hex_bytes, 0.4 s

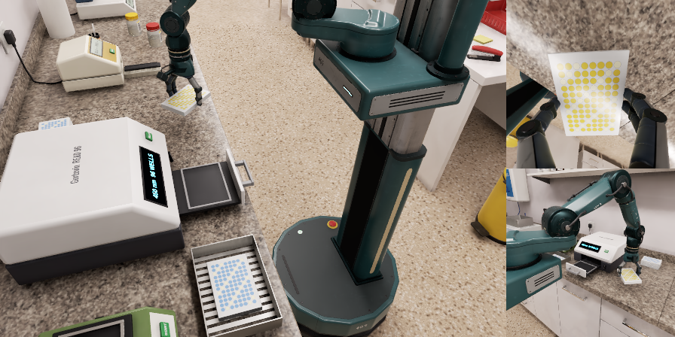R -201 595 971, 0 100 0, -86 0 51, 81, tips 0 -48 123, 10 47 124, -10 47 124. Camera 702, 0 67 74, 100 0 0

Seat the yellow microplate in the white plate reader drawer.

AEA4348048028083AA608800800800800800800800800800
